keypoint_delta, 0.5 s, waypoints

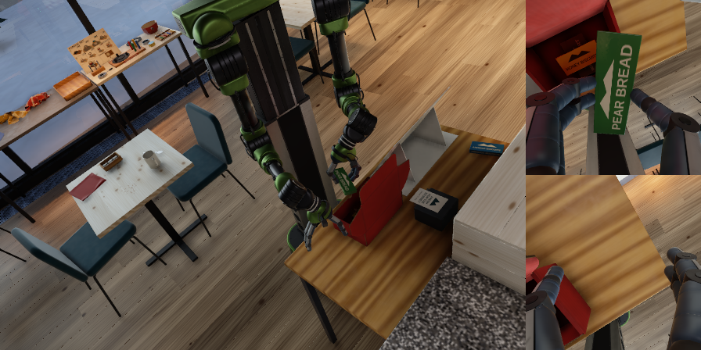R -117 1125 810, 0 95 -32, -96 -10 -28, 126, tips 0 -72 146, 12 71 147, -12 71 147. L -10 1023 990, -16 98 -10, -95 -18 -25, 40, tips 0 29 145, 12 -28 146, -12 -28 146. Base. Camera 2102, -21 66 72, 95 30 0

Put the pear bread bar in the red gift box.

R501500500496500499504501501i500500500m500499500 L521631515580514489530493522t500488497i500510498m500510498
